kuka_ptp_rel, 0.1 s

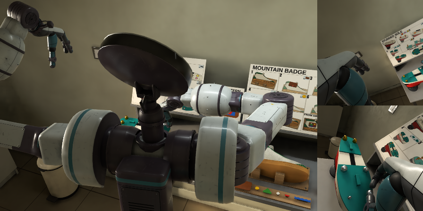R joints 84 25 -91 104 49 -58 45, 627 143 212, 0 0 -100, 73 68 0, 7, tips 24 38 133, 27 76 135, 9 56 92. L joints -3 90 57 114 93 -97 24, 454 521 682, 0 0 -100, -100 0 0, 119, tips 21 14 152, 30 -130 154, 6 -130 154. Torso joints 558. Base. Camera -634 -244 1216, 79 26 -56, 24 -97 -10

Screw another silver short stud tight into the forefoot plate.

R: GRIP(1.6)
R: SET_thumb({thumb_x -4.8, thumb_y 3.2, thumb_z -0.2})
R: SET_index({index_x 3.6, index_y -2.8, index_z -0.1})
